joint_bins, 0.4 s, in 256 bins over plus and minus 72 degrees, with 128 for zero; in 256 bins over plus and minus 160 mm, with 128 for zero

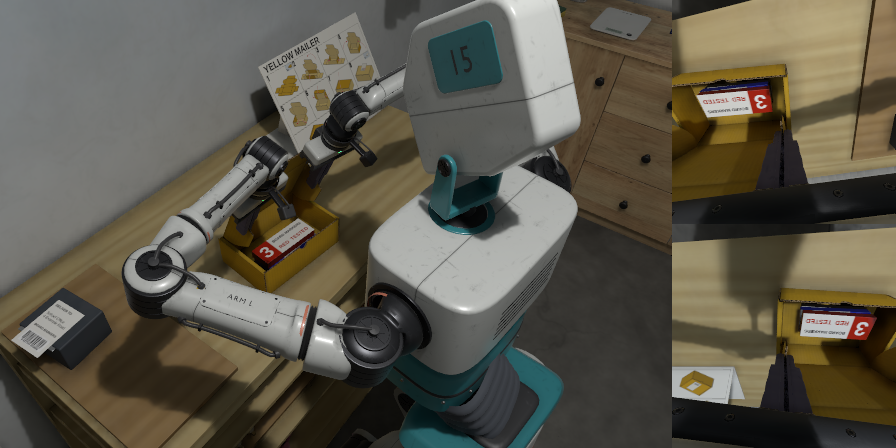R joints 120 30 -112 111 89 -71 85, 498 -102 167, 40 0 -92, 7 100 4, 2. L joints 103 33 -92 110 80 -86 81, 499 106 168, 39 0 -92, -6 100 -3, 2. Torso joints 291. Base. Camera -229 599 1025, 49 -52 -70, -73 -69 0

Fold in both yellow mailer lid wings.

125 126 115 163 72 125 177 0 121 133 114 164 79 128 161 0 128 128 128 128
